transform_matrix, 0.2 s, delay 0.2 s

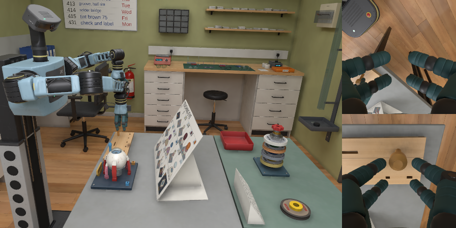R 401 98 71, 0 0 -100, -2 100 0, 35, tips 19 -25 131, 19 26 131, -19 25 131, -19 -26 131. L 335 344 202, 0 0 -100, 64 77 0, 20, tips 19 18 109, 19 -18 109, -19 -18 109, -19 18 109. Base. Camera 684 -1223 638, -1 94 -34, 100 3 3
right matrix: -1.000 -0.021 -0.001 0.401 -0.021 1.000 0.003 0.098 0.001 0.003 -1.000 0.071; gripper: 0.035; thumb: 0.019 -0.025 0.131; index: 0.019 0.026 0.131; middle: -0.019 0.025 0.131; ring: -0.019 -0.026 0.131
left matrix: -0.769 0.639 -0.001 0.335 0.639 0.769 0.004 0.344 0.003 0.003 -1.000 0.202; gripper: 0.020; thumb: 0.019 0.018 0.109; index: 0.019 -0.018 0.109; middle: -0.019 -0.018 0.109; ring: -0.019 0.018 0.109
base: 0.000 0.000 0.000

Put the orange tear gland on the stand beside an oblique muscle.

right matrix: -1.000 -0.021 0.001 0.400 -0.021 1.000 0.004 0.098 -0.001 0.004 -1.000 0.067; gripper: 0.025; thumb: 0.019 -0.020 0.131; index: 0.019 0.020 0.131; middle: -0.019 0.020 0.131; ring: -0.019 -0.021 0.131
left matrix: -0.769 0.639 -0.002 0.335 0.639 0.769 0.005 0.344 0.004 0.003 -1.000 0.202; index: 0.019 -0.017 0.109; ring: -0.019 0.017 0.109
